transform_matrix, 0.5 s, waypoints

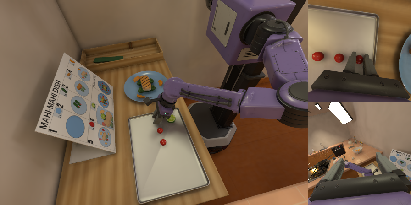R 371 78 554, 22 97 -7, 97 -23 -10, 94. L 499 325 23, 39 1 -92, 3 -100 0, 24. Camera 508 701 593, -1 -64 -77, -99 10 -7
right matrix: 0.115 0.969 0.221 0.371 0.045 -0.227 0.973 0.078 0.992 -0.102 -0.069 0.554; gripper: 0.094
left matrix: 0.920 0.031 0.390 0.499 0.029 -1.000 0.012 0.325 0.390 0.001 -0.921 0.023; gripper: 0.024

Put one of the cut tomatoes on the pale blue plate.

left matrix: 0.902 0.211 0.377 0.501 0.192 -0.977 0.088 0.271 0.387 -0.006 -0.922 0.084; gripper: 0.022
